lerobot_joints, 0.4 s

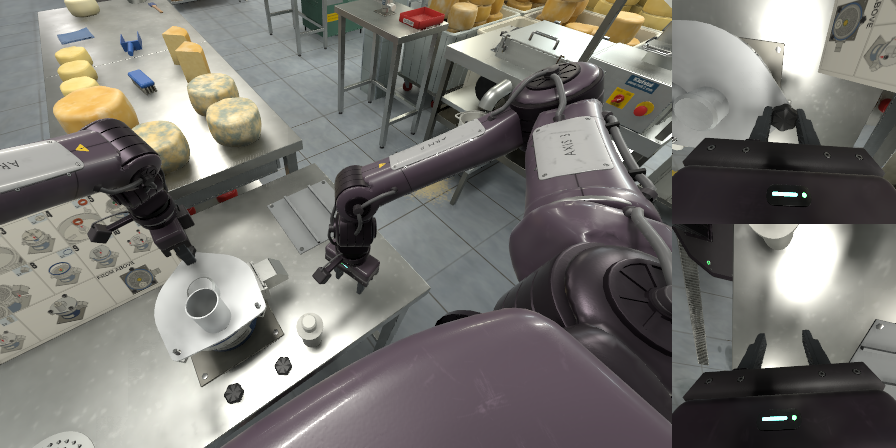R joints 93 57 -124 118 -61 -13 -140, 364 -244 82, 0 0 -100, 95 31 0, 52. L joints 106 3 -129 68 -60 28 70, 573 42 181, 0 0 -100, 100 3 0, 33. Torso joints 785. Base. Camera 119 -43 709, 51 -34 -79, -55 -84 0
{"right_j1.pos": 93.3, "right_j2.pos": 57.0, "right_j3.pos": -124.0, "right_j4.pos": 118.2, "right_j5.pos": -61.1, "right_j6.pos": -12.7, "right_j7.pos": -140.4, "right_grip.pos": 47, "left_j1.pos": 105.9, "left_j2.pos": 2.9, "left_j3.pos": -128.5, "left_j4.pos": 68.3, "left_j5.pos": -59.6, "left_j6.pos": 27.9, "left_j7.pos": 69.6, "left_grip.pos": 30, "t1.pos": 785.1, "forward.pos": 0.0, "left.pos": 0.0, "turn_left.pos": 0.0}

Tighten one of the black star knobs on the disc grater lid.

{"right_j1.pos": 93.3, "right_j2.pos": 57.1, "right_j3.pos": -124.0, "right_j4.pos": 118.3, "right_j5.pos": -61.0, "right_j6.pos": -12.8, "right_j7.pos": -140.4, "right_grip.pos": 47, "left_j1.pos": 106.1, "left_j2.pos": 2.7, "left_j3.pos": -128.9, "left_j4.pos": 68.6, "left_j5.pos": -59.2, "left_j6.pos": 28.1, "left_j7.pos": 18.2, "left_grip.pos": 0, "t1.pos": 785.3, "forward.pos": 0.2, "left.pos": 0.0, "turn_left.pos": 0.0}
